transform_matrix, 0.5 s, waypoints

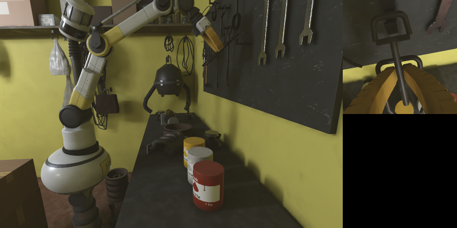R 770 -49 618, 64 0 -77, 0 -100 0, 11. Camera 482 -920 503, 5 98 -21, 100 -5 -3
matrix: 0.768 -0.001 0.641 0.770 -0.002 -1.000 0.001 -0.049 0.641 -0.002 -0.768 0.618; gripper: 0.011

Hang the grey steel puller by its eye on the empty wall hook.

matrix: 0.806 0.000 0.592 0.782 0.002 -1.000 -0.002 -0.049 0.592 0.003 -0.806 0.609; gripper: 0.008
